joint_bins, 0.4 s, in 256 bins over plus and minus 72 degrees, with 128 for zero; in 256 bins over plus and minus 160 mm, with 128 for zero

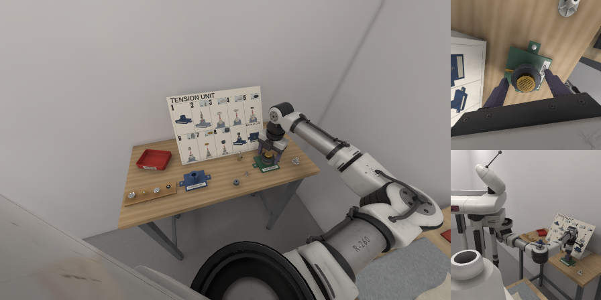R joints 50 90 -85 104 91 -94 -104, 741 15 48, 1 0 -100, -38 -93 0, 74. Torso joints 636. Base. Head 21 45. Camera 246 29 549, 66 25 -71, 36 -93 0

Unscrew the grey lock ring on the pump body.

128 128 128 128 128 128 128 86 128 128 128 128 128 128
